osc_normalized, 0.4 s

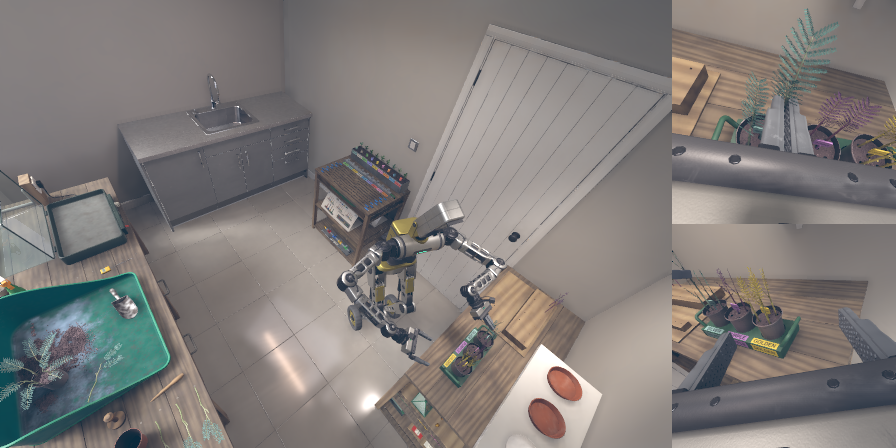R 568 -209 187, 61 75 -26, 77 -63 0, 110. L 563 187 177, 84 32 -43, 36 -93 0, 3. Base. Camera 805 -892 1475, -62 30 -73, 33 94 11

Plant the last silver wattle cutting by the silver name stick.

[0.000, 0.000, 0.000, 0.000, 0.000, 0.000, -1.00, 0.000, 0.000, -0.109, 0.000, 0.000, 0.000, 0.89, 0.000, 0.000, 0.000]
